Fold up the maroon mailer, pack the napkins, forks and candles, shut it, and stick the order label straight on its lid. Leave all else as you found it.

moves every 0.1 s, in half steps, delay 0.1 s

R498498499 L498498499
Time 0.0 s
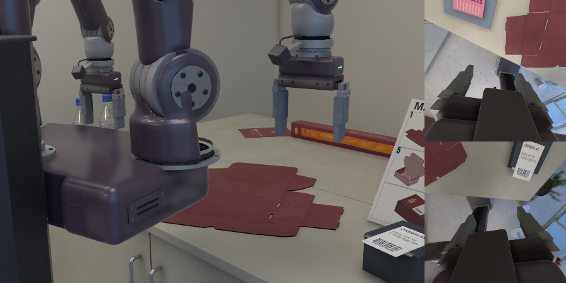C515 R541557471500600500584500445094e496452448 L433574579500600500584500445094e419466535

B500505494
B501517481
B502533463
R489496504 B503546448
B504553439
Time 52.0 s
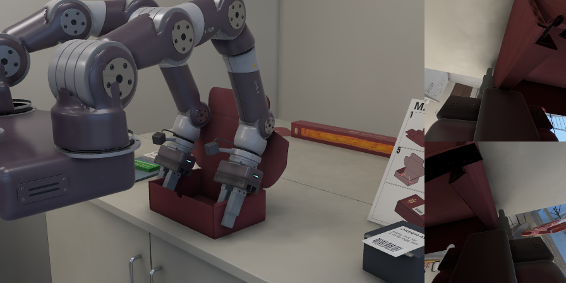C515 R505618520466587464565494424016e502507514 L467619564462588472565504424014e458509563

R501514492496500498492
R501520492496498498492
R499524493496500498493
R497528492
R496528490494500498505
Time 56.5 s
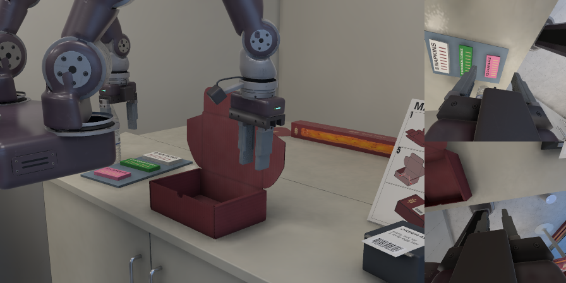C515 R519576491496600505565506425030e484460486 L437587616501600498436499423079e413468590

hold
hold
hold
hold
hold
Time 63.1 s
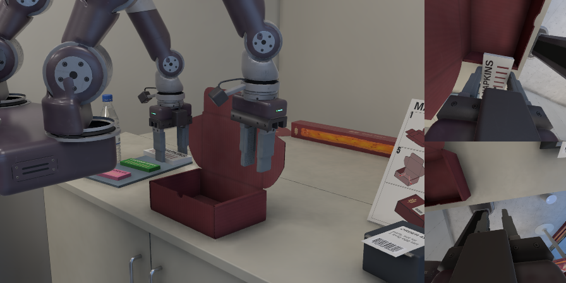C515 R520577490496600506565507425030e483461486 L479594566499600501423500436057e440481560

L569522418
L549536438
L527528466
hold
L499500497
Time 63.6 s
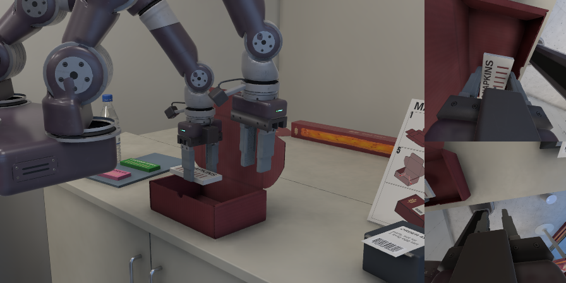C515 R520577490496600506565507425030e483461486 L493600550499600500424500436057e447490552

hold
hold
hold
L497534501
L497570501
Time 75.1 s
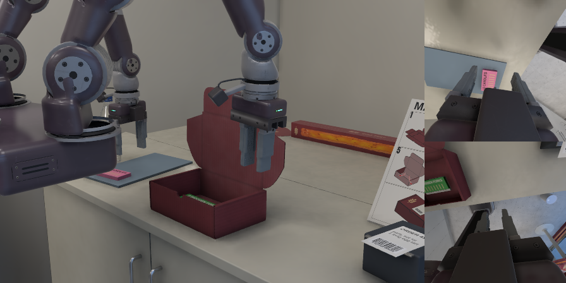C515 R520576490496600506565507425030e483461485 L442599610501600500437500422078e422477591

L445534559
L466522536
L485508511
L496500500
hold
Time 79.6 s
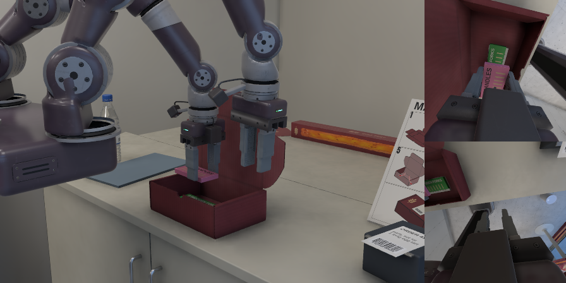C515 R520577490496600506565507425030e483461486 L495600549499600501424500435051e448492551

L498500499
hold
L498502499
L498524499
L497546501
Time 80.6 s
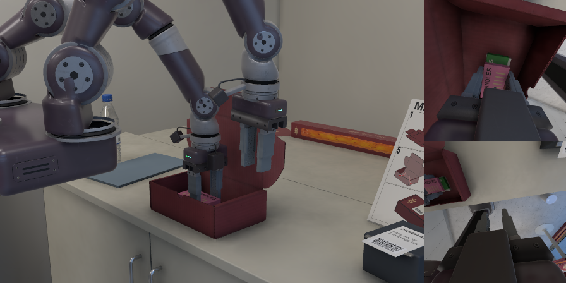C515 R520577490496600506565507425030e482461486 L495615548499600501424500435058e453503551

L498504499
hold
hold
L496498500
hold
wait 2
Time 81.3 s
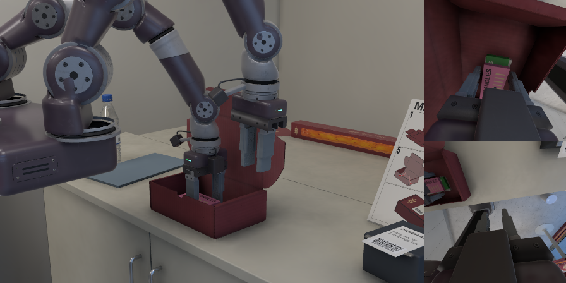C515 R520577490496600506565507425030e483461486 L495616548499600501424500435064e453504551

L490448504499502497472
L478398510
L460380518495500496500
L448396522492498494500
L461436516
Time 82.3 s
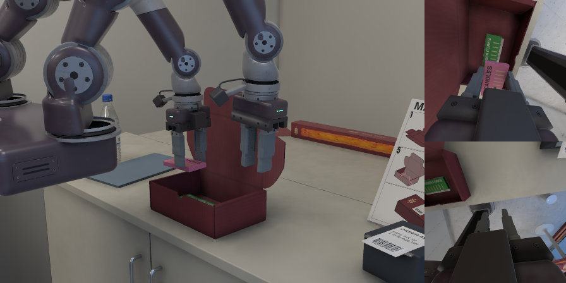C515 R520577490496600506565507425030e483461485 L487592552502600497424500435050e441481555

L493496501
hold
hold
hold
B499496500
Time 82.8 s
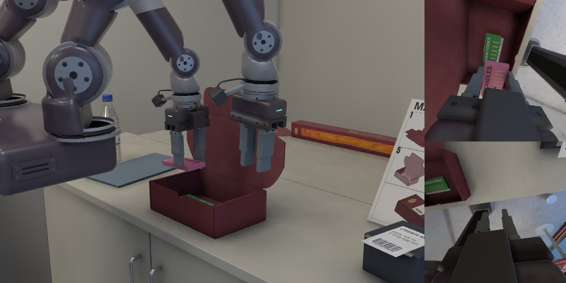C515 R520577490496600506565507425030e483461486 L486592553503600497424500435050e440481555

B494486499
L496498498 B488472498
B483459498
B481452497
B480450497
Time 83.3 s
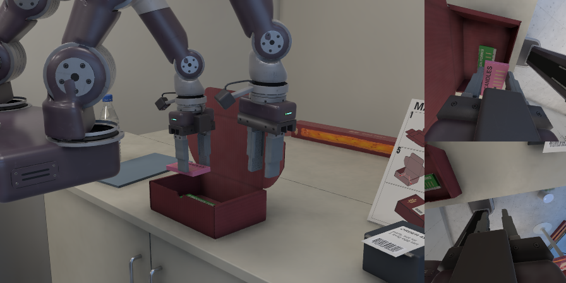C515 R525576473496600506565507424030e488461469 L492592536503600496424500435050e446481538

B482456497
B487466498
B493481499
hold
hold
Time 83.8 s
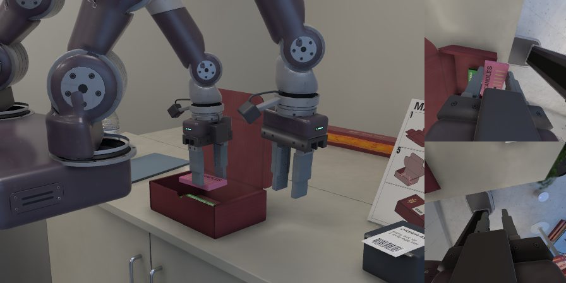C515 R530577457496600506564507424030e493461454 L498592520503600497423500436050e452481524

hold
hold
hold
hold
hold
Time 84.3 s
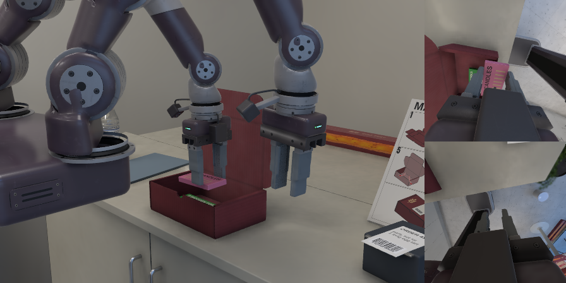C515 R530577457496600506564507424030e493461453 L498592520503600497423500436050e452481523

hold
hold
hold
R494488541508472497510 L488454525501500496500
R490478584517444494500 L477410553502500494500
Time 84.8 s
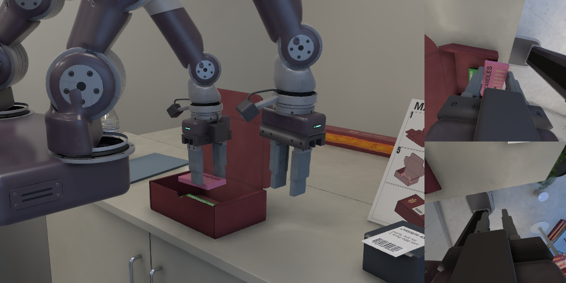C515 R530576460496600507570508429030e492461455 L497589523504600497423501436050e450479525

R485470606520432493500 L468388569501498492500
R485468608520430493500 L465388570502498494500
R485470606523430492500 L472390569502498494500
R489472603525430493500 L485392565503498493500
R489472603524432494500 L516398562506500491500
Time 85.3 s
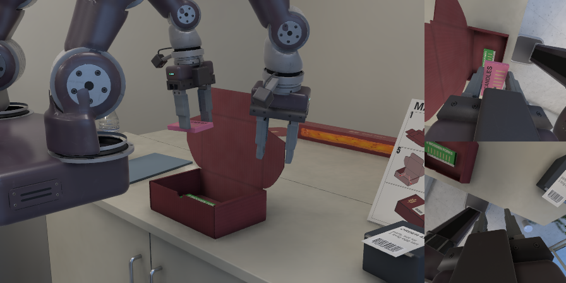C515 R528569488493597522598510485040e488459463 L491560541512599498425508435050e430462531

R487470602522432494500 L550408563511500489500
R489472603522430494500 L583430561513498488500
R491476604524432494500 L605450561512498486500
R503482605524440494500 L609478567509500488500
R520492607526448495500 L597498571506500491500
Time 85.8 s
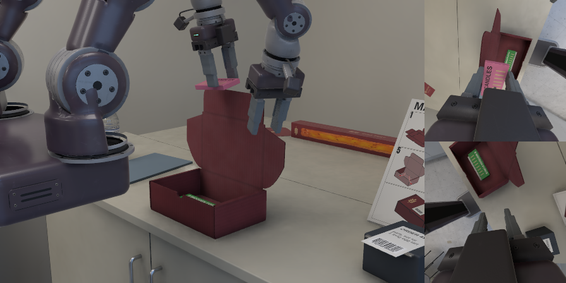C515 R527563515482593532589502545040e491463473 L512544557521598506426520435050e437466536

R535502607526458495500 L558506549
R540510598524468494500 L520502519
R525506562517482496500
hold
hold
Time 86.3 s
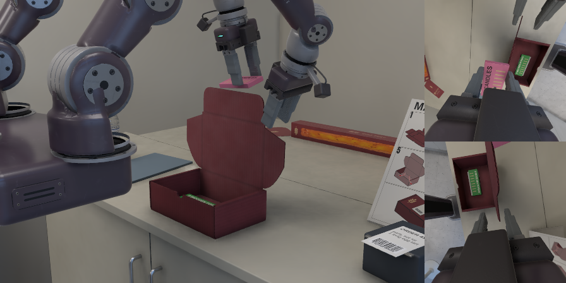C515 R535565535476588540576491565040e500472482 L520545563523597508427522436050e443471539

hold
hold
hold
R499500502 L499500502
R500498500 L502498501
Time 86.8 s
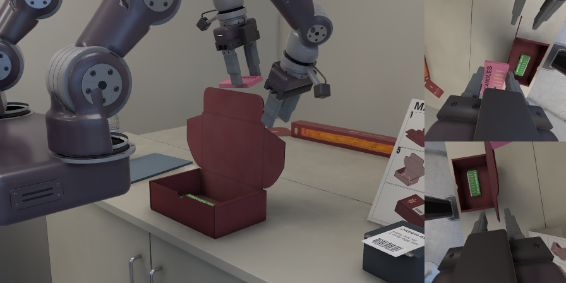C515 R535565535476588541576490564040e500472482 L520545563523597508427522436050e443471539

L500498500
hold
hold
hold
R490532515500498500500
R482566529
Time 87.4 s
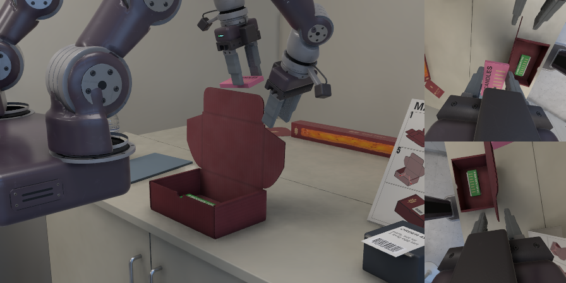C515 R535565535476588541576490565040e501474483 L521545563523597508427522436050e444472540

R474584539
R470580542502500501496 L498502499
R469562529 L499518493502500501500
R473542513501502498484 L493534484
R477522497 L476536473499502502500
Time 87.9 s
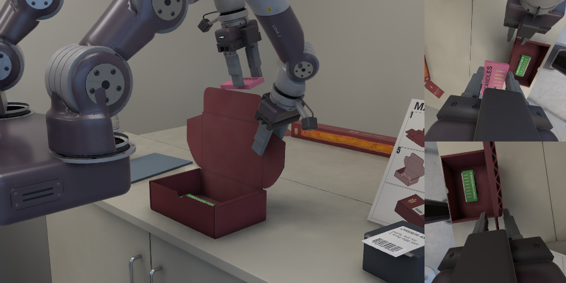C515 R529584544475588541575491565023e504483491 L521548562522597508427522436050e444472539

R482508491500500500480 L462526465496502505500
L457530463493500506500
R496502500500500500500 L463530468
L468534472497500503500
L466542471494498504500
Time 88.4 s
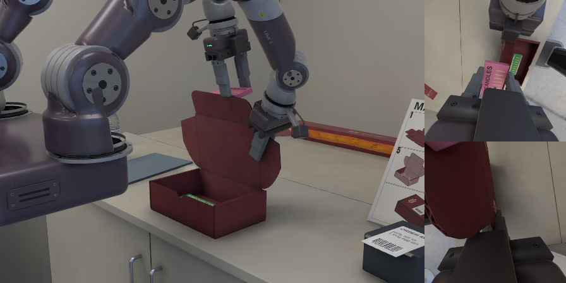C515 R526586542476588542575489565007e503483491 L512552554519598506425519437050e440468536

L469546475493498506500
L471546480493498506500
L476546484493498508500
L479548487493498508500
L485548490493500506500
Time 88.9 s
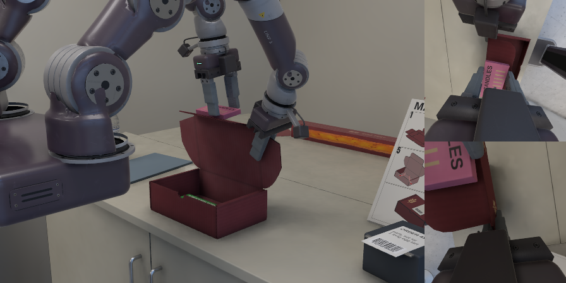C515 R526586543476587542575489565007e503483491 L506563549513599501424511436050e441470535

L487548490494500504500
L486544492
L484544491493500506500
L485548494
L489548496
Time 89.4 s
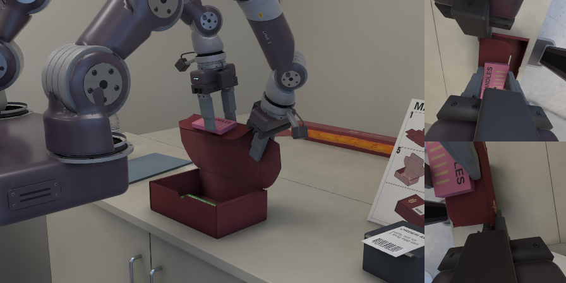C515 R526586542477587543575488565007e503483491 L505569547514599502424512436051e442472535

L494528500490500509500
L497504503490500509500
L503474508493500508500
L504446517497498503500
L485434542499498497500
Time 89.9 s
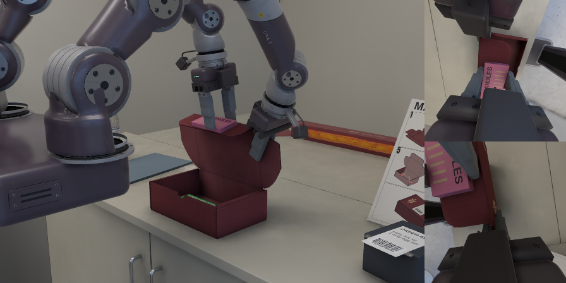C515 R527586543476588542575490565007e503483491 L505566548511599499424508436051e441470536

R494502498500500500533 L456442566498498495500
L444458585495498496500
R498498495496500499500 L443474594493500495500
R515478478487502490500 L447490595493500495500
R530456458478504480500 L447502595493500497500
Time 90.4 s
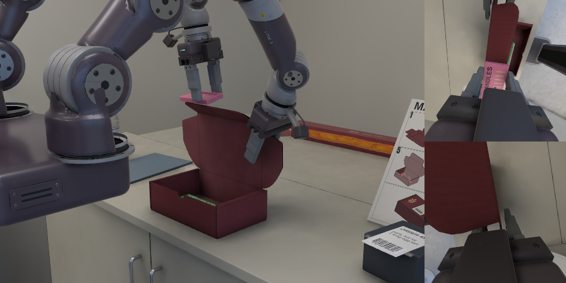C515 R527586542477589540575491565040e502481490 L495555568516599495425509435051e430465545

R536442448471504475500 L448518593493500495500
R536444448473504476500 L451536586496500494500
R524464467481502484500 L460564568500502496500
L471582546
L484560524503502499500
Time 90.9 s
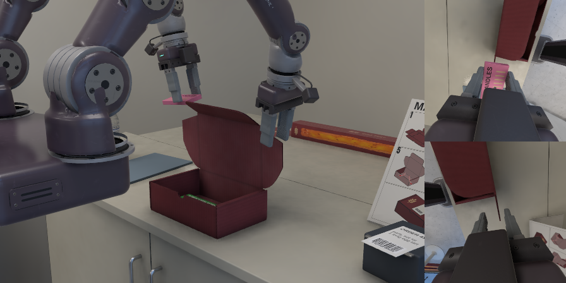C515 R534574531493597522576490565040e496473487 L483565589520597489424508435051e429471559

hold
hold
R498496495
hold
L498500499
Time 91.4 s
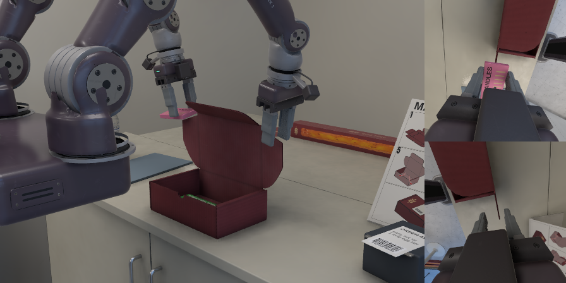C515 R535574531493597522575491565040e496473487 L482570591520598490424509436051e430472560

R498500499 L498502499
R496498499
R495498496 L497498497
hold
hold
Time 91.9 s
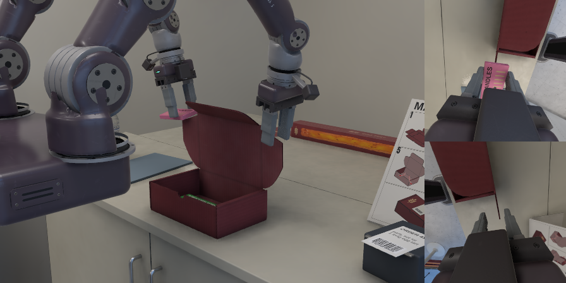C515 R534574531493597521575491565040e496472486 L482570591520598490424509436051e430472560

hold
L462490476496496509500
L428482454496494516500
L419492438504496510500
L430514427512498503500
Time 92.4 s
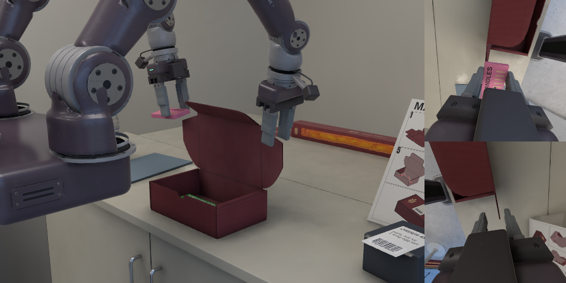C515 R535575531493597521575491565040e496472486 L473569586514598490425504433051e424466554

L450530422516498498500
L472538420516498498500
L507542423513498499500
L537546429510500502500
L553548431507500503500
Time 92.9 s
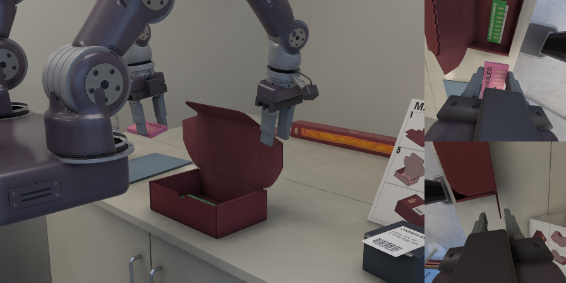C515 R534574531493597521575491565040e496473487 L466578566515599504427514433051e426465543

L558546431506500500500
L558546431506500500500
L558546435506500500500
L564552448506500500500
L567558467504500500500
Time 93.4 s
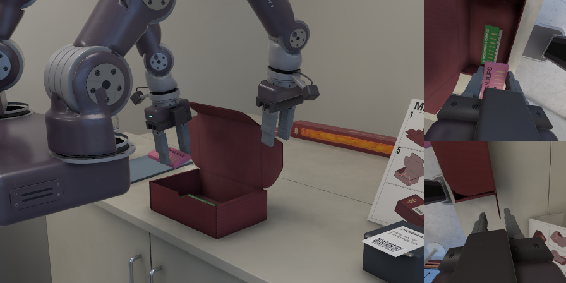C515 R535574531493597521575491565040e496472487 L480590550513599510427516434051e439473536

L563564493
L551566512500500500500
R497498501 L531566514497500501500
L512560509495500502500
L500546504495500502500
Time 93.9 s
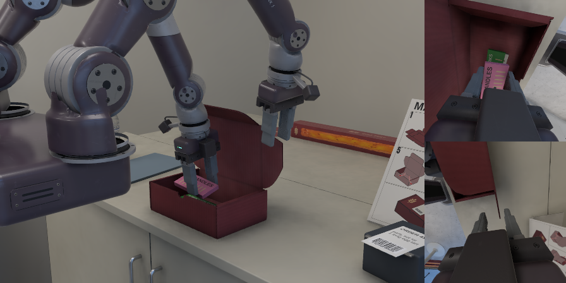C515 R535575531493597521575491565040e496472487 L495609547510599510426514434051e455493536

L497532501497500503500
L497516501
L499506502500500500515
hold
hold
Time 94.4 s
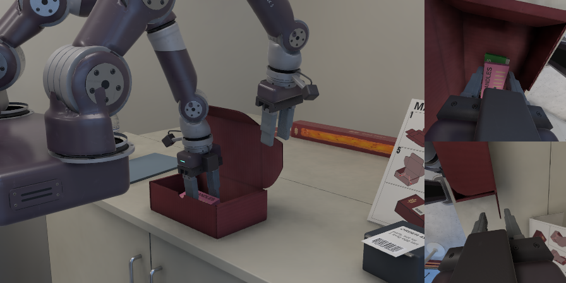C515 R535574531493597521575491565040e496473487 L495615547509599507426512434066e458497537

hold
hold
hold
hold
hold
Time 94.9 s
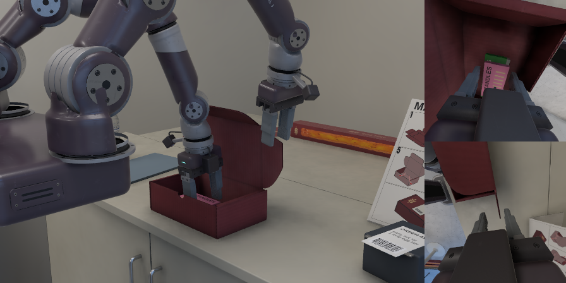C515 R535574531493597521575491565040e496472487 L495615548509599508426512434066e458496537

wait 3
L496496499
hold
hold
L497498501
hold
L496478499503500499500
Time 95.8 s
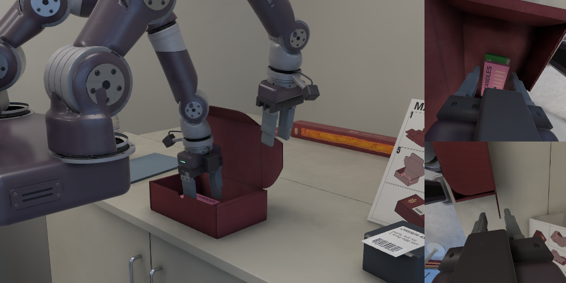C515 R535574531493597521575491565040e496472487 L495614548509599508426512434066e457496537

L494442498504500495500
L479418498505500493500
L453412498504500495500
R496498500500500500500 L431418507503500497500
L417426525499500497500
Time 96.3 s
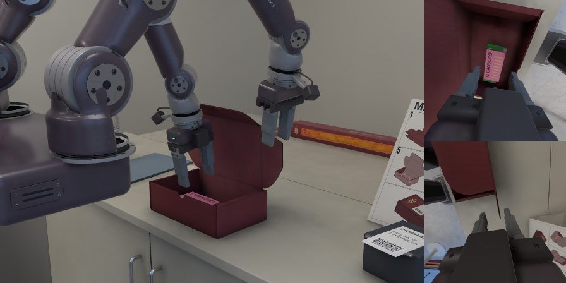C515 R535574531493597521575491565040e496472487 L487595548514598511426518435066e445479535

L415434546494500500500
L423438564491500501500
L427440574489500500474
L428440577490500498500
L446442580487500499500
